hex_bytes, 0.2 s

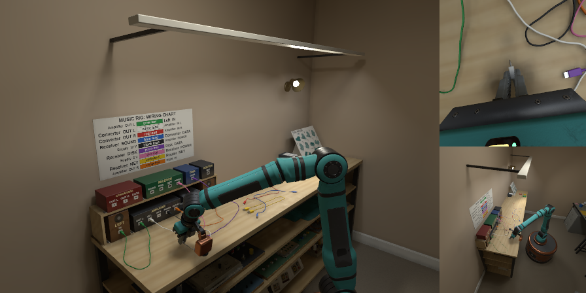R -178 697 1103, -29 91 30, 72 0 69, 10. Camera 733, 0 24 97, 100 1 0

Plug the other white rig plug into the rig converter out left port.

9976F8717800800800FFF
